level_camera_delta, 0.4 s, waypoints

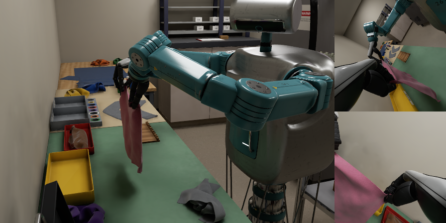R -162 284 1164, -22 95 -22, -92 -28 -28, 0, tips 14 41 125, 24 49 125, 4 51 126. L -99 281 944, -27 95 14, 9 17 -98, 0, tips 15 -43 122, 21 -54 125, 5 -52 124. Base. Camera 589, 0 31 95, 100 0 0

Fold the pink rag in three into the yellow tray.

R485500496500500505501t503522491i495486494m500492496 L480501494501486509501t501487494i499510496m500504498 B500500500
